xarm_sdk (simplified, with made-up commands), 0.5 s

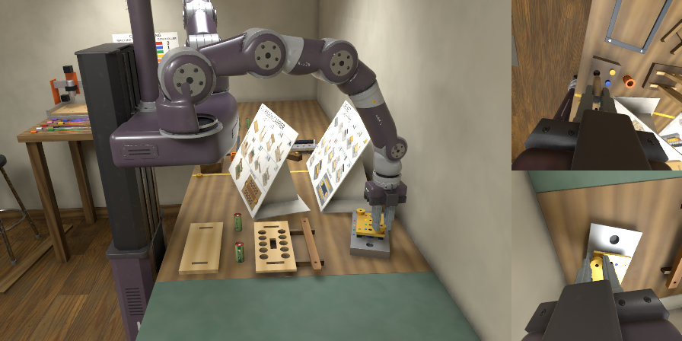R 526 -62 926, 0 1 -100, -100 -9 0, 23. L -3 605 1018, 0 0 -100, 100 9 0, 17. Base. Camera 188 -994 1488, 1 92 -39, 100 -2 -3
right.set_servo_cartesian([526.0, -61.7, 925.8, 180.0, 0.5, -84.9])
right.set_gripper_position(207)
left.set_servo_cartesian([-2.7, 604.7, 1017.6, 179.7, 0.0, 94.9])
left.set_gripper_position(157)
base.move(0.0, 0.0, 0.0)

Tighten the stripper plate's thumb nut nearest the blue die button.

right.set_servo_cartesian([525.7, -62.6, 926.0, 179.8, 0.5, -114.7])
right.set_gripper_position(343)
left.set_servo_cartesian([-2.6, 604.3, 1018.4, 179.7, -0.1, 94.9])
left.set_gripper_position(77)
base.move(0.2, -0.2, 0.0)
